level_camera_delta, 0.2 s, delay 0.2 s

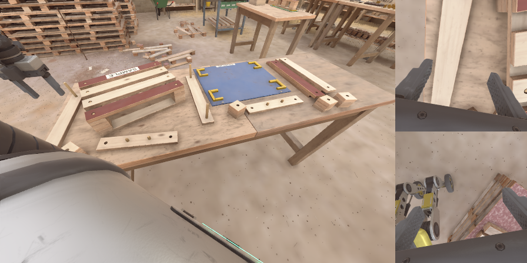R 444 123 -65, 0 100 0, 88 0 -48, 110. L -565 300 421, 1 100 0, 98 -1 20, 78. Base. Head 29 52. Camera 436, 0 78 62, 100 0 0

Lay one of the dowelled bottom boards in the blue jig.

R500500500 L474541508500497501497 B500500500
